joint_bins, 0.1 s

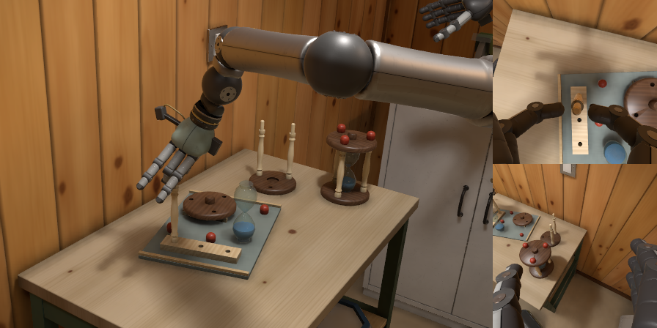R joints 98 78 -55 139 -66 6 -155, 489 -196 1271, 67 50 -55, 66 -73 15, 126, tips 0 -75 145, 23 74 147, 0 74 147, -23 74 147. L joints 118 64 -125 86 -67 -8 -136, 612 547 1011, 34 24 -91, 42 -90 -8, 25, tips 0 24 129, 23 -103 129, 0 -19 131, -23 -102 129. Torso joints 755. Base. Camera -293 1260 1558, 64 -65 -40, -70 -71 5

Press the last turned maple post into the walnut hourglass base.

128 128 128 128 128 128 128 255 128 128 128 128 128 128 128 128 128 128 128 128 123 129 134 127 127 126 127 37 128 126 128 128 128 128 128 129 128 128 128 128 128 128 128 128
